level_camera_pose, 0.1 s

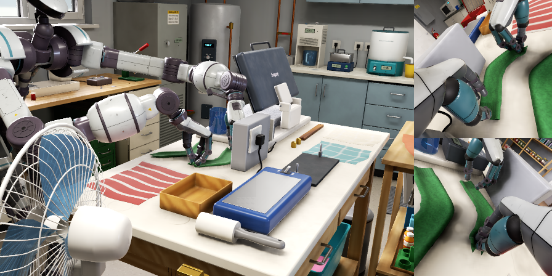R -18 516 1484, 1 100 1, 96 -1 29, 0, tips 22 47 154, 31 63 155, 6 60 154. L 120 499 1636, 1 100 -2, -19 2 98, 28, tips 22 -34 154, 30 -82 155, 6 -83 155. Base. Camera 1417, 1 28 96, 100 -4 0
R495629621501600501596499529000t500500500i500500500m500500500 L530625659501600498481502598028t500500500i500500500m500500500 B500500500

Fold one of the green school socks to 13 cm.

R495630621501600501596499529000t503534486i497479490m501491495 L529624659500600498483502599044t500508499i500493499m500493500
